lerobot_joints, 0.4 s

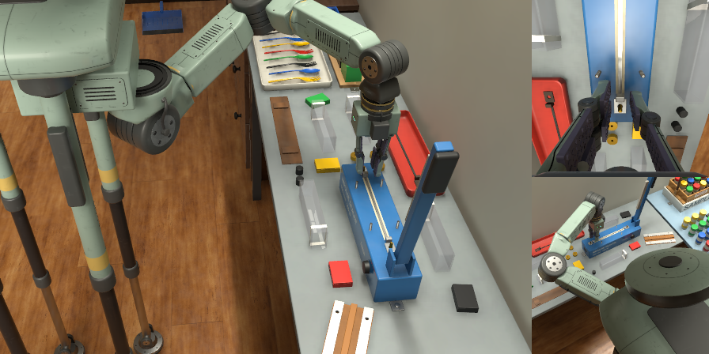R joints -47 111 82 106 68 92 -150, 684 -77 113, 0 0 -100, -100 1 0, 22. Torso joints 585. Base. Camera 354 -1019 921, 9 75 -66, 99 -11 1
{"j1.pos": -46.9, "j2.pos": 110.6, "j3.pos": 81.9, "j4.pos": 106.1, "j5.pos": 68.1, "j6.pos": 91.7, "j7.pos": -150.4, "grip.pos": 18, "t1.pos": 585.2, "forward.pos": 0.0, "left.pos": 0.0, "turn_left.pos": 0.0}

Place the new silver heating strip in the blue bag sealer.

{"j1.pos": -36.3, "j2.pos": 112.2, "j3.pos": 82.8, "j4.pos": 101.6, "j5.pos": 67.0, "j6.pos": 92.2, "j7.pos": -156.6, "grip.pos": 0, "t1.pos": 584.0, "forward.pos": 0.0, "left.pos": 0.1, "turn_left.pos": 0.0}
